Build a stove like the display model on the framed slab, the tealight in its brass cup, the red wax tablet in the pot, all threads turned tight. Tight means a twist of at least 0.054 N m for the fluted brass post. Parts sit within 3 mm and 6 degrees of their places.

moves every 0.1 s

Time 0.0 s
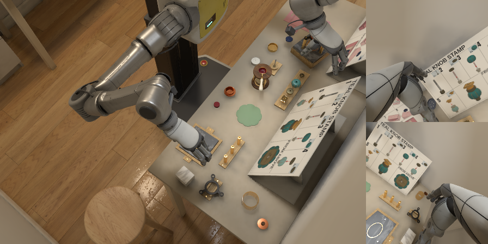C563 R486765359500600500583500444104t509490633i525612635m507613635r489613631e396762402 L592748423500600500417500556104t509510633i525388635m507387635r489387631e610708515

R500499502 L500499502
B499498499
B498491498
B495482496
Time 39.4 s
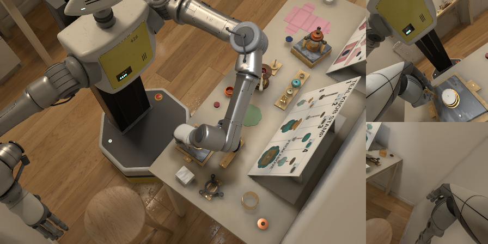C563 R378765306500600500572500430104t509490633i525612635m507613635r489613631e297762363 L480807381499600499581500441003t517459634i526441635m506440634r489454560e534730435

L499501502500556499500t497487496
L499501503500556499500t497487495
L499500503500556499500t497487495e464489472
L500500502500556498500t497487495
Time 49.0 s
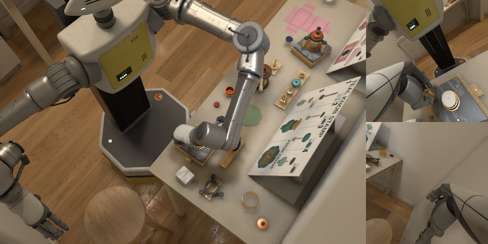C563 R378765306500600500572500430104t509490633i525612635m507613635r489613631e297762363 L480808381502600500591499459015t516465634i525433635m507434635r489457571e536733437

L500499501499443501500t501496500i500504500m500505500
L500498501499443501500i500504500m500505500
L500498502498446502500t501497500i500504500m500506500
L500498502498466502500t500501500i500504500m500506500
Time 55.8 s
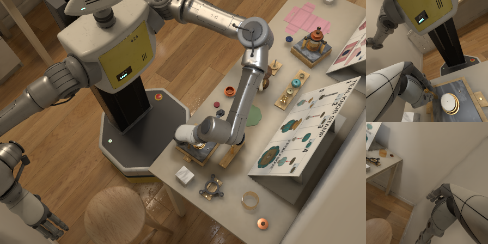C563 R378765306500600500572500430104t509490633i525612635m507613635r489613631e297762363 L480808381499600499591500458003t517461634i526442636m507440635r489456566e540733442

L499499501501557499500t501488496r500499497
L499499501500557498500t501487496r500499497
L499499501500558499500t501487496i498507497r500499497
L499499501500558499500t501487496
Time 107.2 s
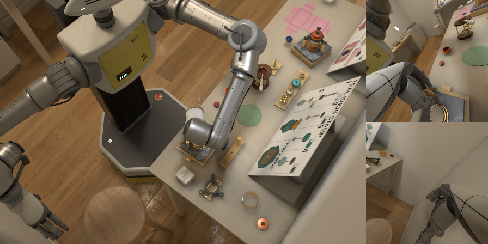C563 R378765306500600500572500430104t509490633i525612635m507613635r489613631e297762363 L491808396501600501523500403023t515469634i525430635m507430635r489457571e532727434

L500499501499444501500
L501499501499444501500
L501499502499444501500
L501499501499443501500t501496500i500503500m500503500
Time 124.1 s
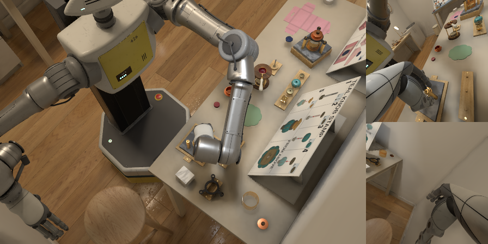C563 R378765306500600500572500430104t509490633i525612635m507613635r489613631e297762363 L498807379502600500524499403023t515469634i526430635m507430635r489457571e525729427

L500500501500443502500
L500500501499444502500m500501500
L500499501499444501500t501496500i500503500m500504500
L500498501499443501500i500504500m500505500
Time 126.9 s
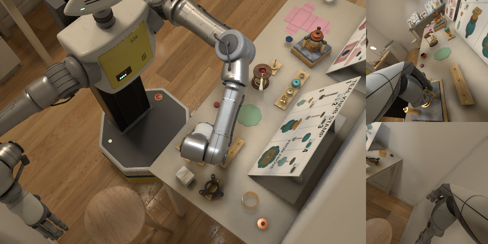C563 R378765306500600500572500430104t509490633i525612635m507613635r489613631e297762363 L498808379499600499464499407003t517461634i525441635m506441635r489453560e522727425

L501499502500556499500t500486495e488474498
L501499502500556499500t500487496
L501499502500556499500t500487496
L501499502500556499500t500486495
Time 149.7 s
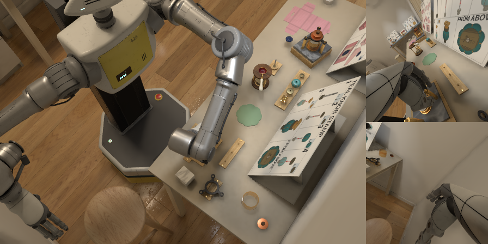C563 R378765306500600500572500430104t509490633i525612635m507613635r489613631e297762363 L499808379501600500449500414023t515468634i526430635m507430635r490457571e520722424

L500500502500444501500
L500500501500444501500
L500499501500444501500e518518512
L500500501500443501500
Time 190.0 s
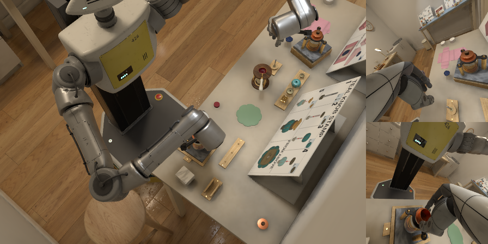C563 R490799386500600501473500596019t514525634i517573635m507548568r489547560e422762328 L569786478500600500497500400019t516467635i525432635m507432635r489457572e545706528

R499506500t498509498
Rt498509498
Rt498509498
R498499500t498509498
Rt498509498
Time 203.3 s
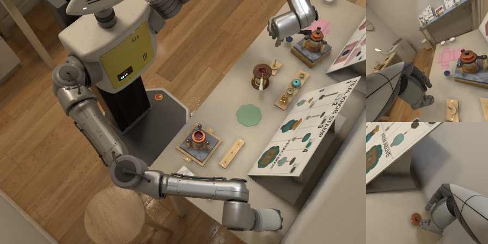C563 R544810307500600500600500505014t515529634i516572635m507547580r489544571e437759337 L569785478500600500497500400019t516467635i525432635m507432635r489457572e545707528

hold
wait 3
R498499501
R498499502
hold
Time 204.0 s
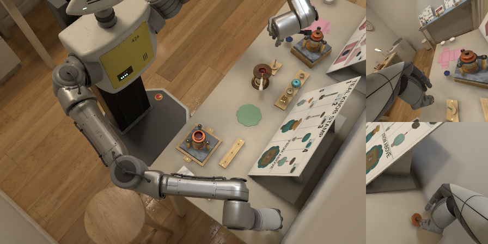C563 R544810308500600500600500505014t515529634i516572635m507547580r489544571e437759337 L569786478500600500497500400019t516467635i525432635m507432635r489457572e545707528

hold
hold
R498502501
R498506501
R498512501
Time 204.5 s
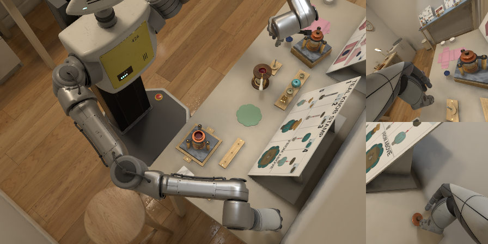C563 R544812308500600500600500505014t515529634i516572635m507547580r489544571e437760337 L569786478500600500497500400019t516467635i525432635m507432635r489457572e545707528

R499517501
R499517501
R498513501t500502500i500498500
R497508500t500503500
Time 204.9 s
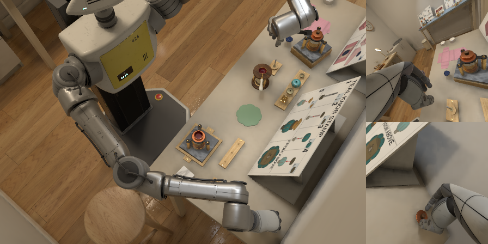C563 R544819308500600500600500505013t515530634i516572635m507547580r489544571e438764338 L570786478500600500497500400019t516467635i525432635m507432635r489457572e545707528

R498505500t501507499i501493499m500500498r500500498
Rt500499500i500499500m499500500r500499500
Rt500503499i500496499
R498499501t500498501i500502501
Rt500502500i500498500m500500501
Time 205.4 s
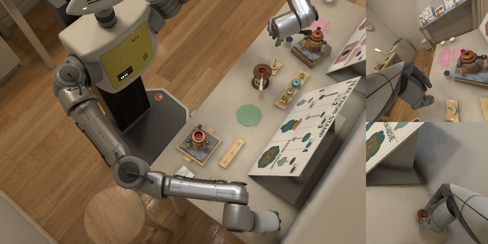C563 R544820308500600500600500505008t516533634i517568635m506547580r489543571e438765338 L569786478500600500497500400019t516467635i525432635m507432635r489457572e545707528

Rt500503501i500497501
Rt501504500i500495500
Rt501504500i500499500
Rt500502499i500497499
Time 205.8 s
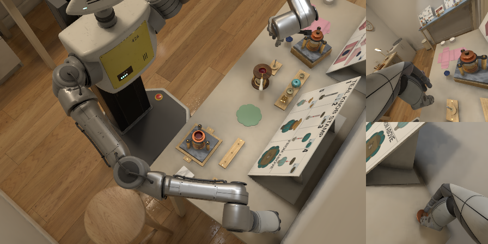C563 R544820308500600500600500505004t516536634i517566636m507547580r489543571e438765338 L569786478500600500497500400019t516467635i525432635m507432635r489457572e545707528

R498499501t500506498i501493498m500500498r500501499
Rt500507498i501491498m500500496r500500497
Rt500507498i501492498r500500497
Rt500507498m500500497r500500497
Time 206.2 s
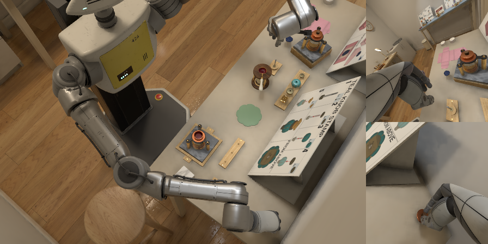C563 R544820308500600500600500505001t516538634i517562635m507547577r489543568e438765338 L569786478500600500497500400019t516467635i525432635m507432635r489457572e545707528

Rt500508498m500500497r500500497
Rt500508498i501493498m500500497r500500497
Rt500508498m500500497r500500497
Rt500507498m500500497r500501497
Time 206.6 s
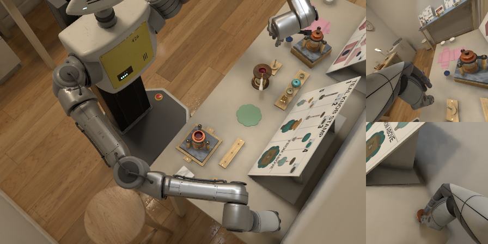C563 R544820308500600500600500505000t516538634i517562635m507547573r489543564e438765338 L569786478500600500497500400019t516467635i525432635m507432635r489457572e545707528

R498495501
R498488501t500507498m500500497r500501497
R492481508500498500500
R482477521500495500500t500507498m500500497r500501498e477492482
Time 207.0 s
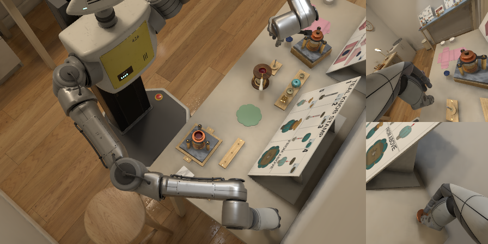C563 R543814311500600500600500507001t516538634i517562635m507547570r489545561e436763336 L570786478500600500497500400019t516467635i525432635m507432635r489457572e545707528

R473477533500492500500
R468480541501489500500t500507498m500501498r500502499
R466484545501488500500
R466487546501488501500
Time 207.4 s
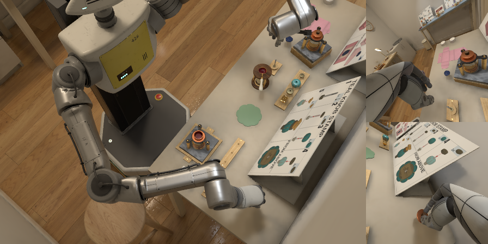C563 R530807328501600499598500522001t516538634i517562635m507548568r489547560e420762327 L569785478500600500497500400019t516467635i525432635m507432635r489457572e545706528

R466486546501488501500
R465486546502487501500e478496491
R465486546502487501500e479493492
R466486546501488501500
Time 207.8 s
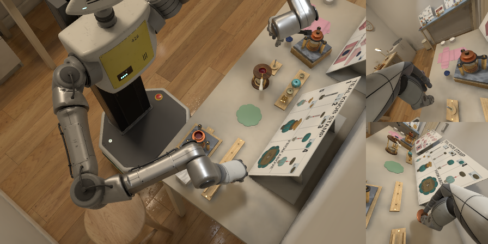C563 R517801347501600499592500538001t516538634i517562635m507548568r489547560e408760323 L569785478500600500497500400019t516467635i525432635m507432635r489457572e545706528

R466486546501488501500
R466486546501487501500
R465487546501487501500
R465487546501488501500
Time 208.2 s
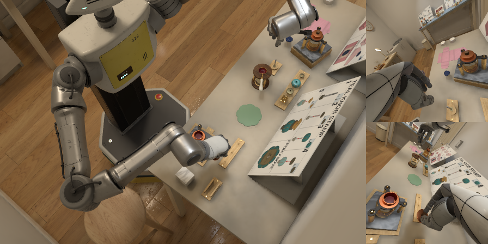C563 R505796364501600499585500552001t516538634i517562635m507548568r489547560e402758321 L569786478500600500497500400019t516467635i525432635m507432635r489457572e545706528

R466489546501488501500
R468492544501488501500
R473496536501490501500
R481500525501493501500
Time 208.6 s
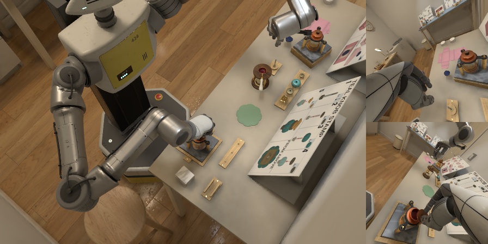C563 R491793383501600499575500566001t516538634i517562635m507548568r489547560e400757320 L569785478500600500497500400019t516467635i525432635m507432635r489457572e545706528

R489501514501496501500
R495500506
hold
R498499501501500500500
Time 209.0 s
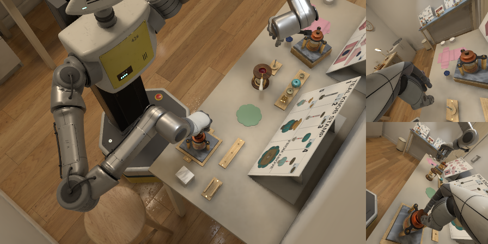C563 R490793386500600500574500568001t516538634i517562635m507548568r489547560e400757320 L569786478500600500497500400019t516467635i525432635m507432635r489457572e545706528

hold
hold
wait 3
R500500499
hold
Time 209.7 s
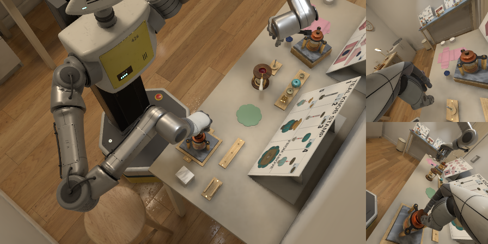C563 R490794385500600500574500568001t516538634i517562635m507548568r489547560e400758320 L569785478500600500497500400019t516467635i525432635m507432635r489457572e545706528

hold
hold
R499501499
R500504498
R499506499
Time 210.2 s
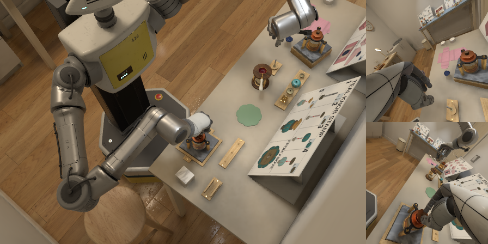C563 R490795385500600500574500568001t516538634i517562635m507548568r489547560e400758320 L569785478500600500497500400019t516467635i525432635m507432635r489457572e545706528

R499507500
R498506500
R498503500
R499501500
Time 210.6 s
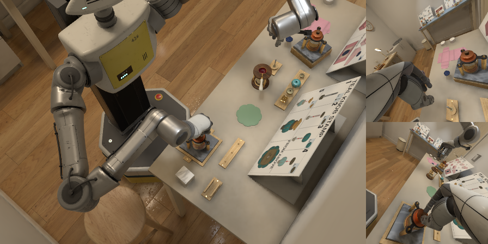C563 R490797385500600500574500568001t516538634i517562635m507548568r489547560e399760321 L569786478500600500497500400019t516467635i525432635m507432635r489457572e545706528

Re501497500
hold
hold
R498499500t501506498i501495498
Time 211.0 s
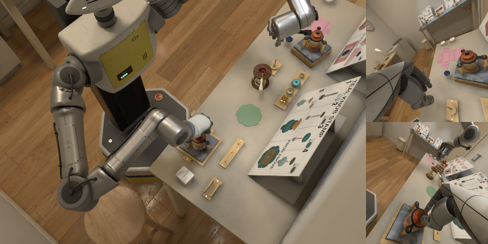C563 R490797385500600500574500568001t516538634i517562635m507548568r489547560e399759320 L569786478500600500497500400019t516467635i525432635m507432635r489457572e545706528

R498498500t500502499i500498499
Rt500499500i500501500
hold
Rt500499500i500501500
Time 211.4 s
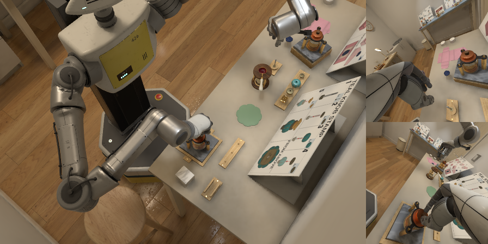C563 R490797385500600500574500568003t516536634i517563635m507548568r489547560e399759320 L569786478500600500497500400019t516467635i525432635m507432635r489457572e545706528

Rt500499500i500501500
Rt499497500i499503500
Rt499495500i499506500m500499503r500499503
Ri499506500m500500505r500497506
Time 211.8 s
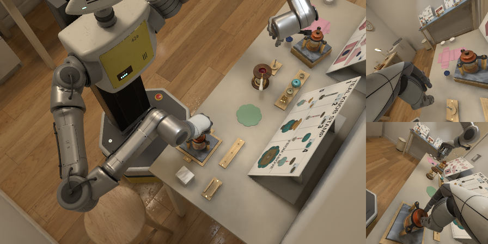C563 R490797385500600500574500568007t516534634i517566635m507548569r489546560e399759320 L569786478500600500497500400019t516467635i525432635m507432635r489457572e545706528

Rm500497506r500497508
R499498500m500499507r500498507
R499493500r500500505
R497487500m500501504r500500503
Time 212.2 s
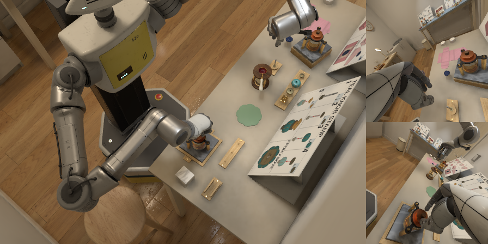C563 R490796385500600500574500568011t515531634i516571635m507546577r489543570e399758320 L569786478500600500497500400019t516467635i525432635m507432635r489457572e545706528

R490480497
R482475493t500498500i500502500m500500502
R470475486t499494500i500505500m500500502
R461477482t499491500i500508500
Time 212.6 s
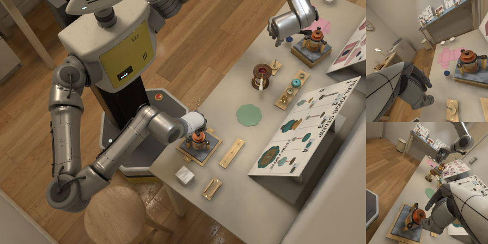C563 R483787382500600500574500568014t515529634i516573635m507546579r489543571e392752319 L570786478500600500497500400019t516467635i525432635m507432635r489457572e545706528

R459481482t498489500i500510500
R462484484t499490500i500510500
R472489488
R483493493
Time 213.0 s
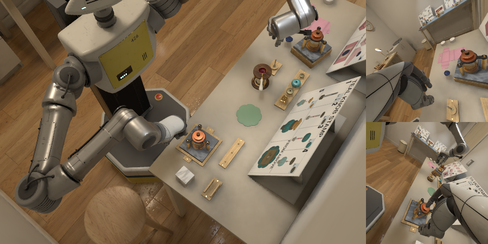C563 R468780376501600500574499568032t513517634i516584635m507547580r489543571e374745318 L569785478500600500497500400019t516467635i525432635m507432635r489457572e545706528

R492497497
hold
hold
R499499500
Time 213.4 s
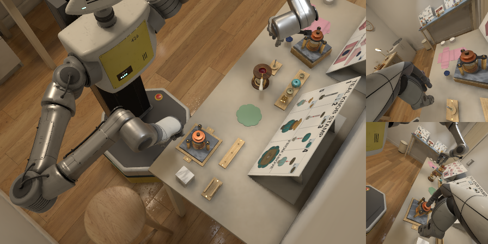C563 R467780375500600500574500568034t513516634i516585635m507547580r489543571e372744319 L569786478500600500497500400019t516467635i525432635m507432635r489457572e545706528

hold
hold
hold
hold
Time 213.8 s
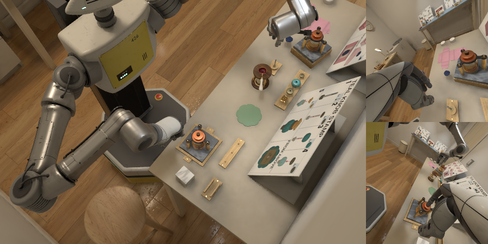C563 R467780375500600500574500568034t513516634i516585635m507547580r489543571e372744319 L569785478500600500497500400019t516467635i525432635m507432635r489457572e545706528

hold
hold
hold
hold
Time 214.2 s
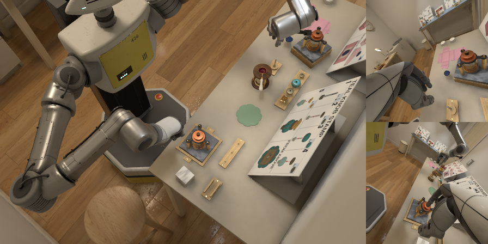C563 R467780375500600500574500568034t513516634i516585635m507547580r489543571e372744319 L569785478500600500497500400019t516467635i525432635m507432635r489457572e545706528

done
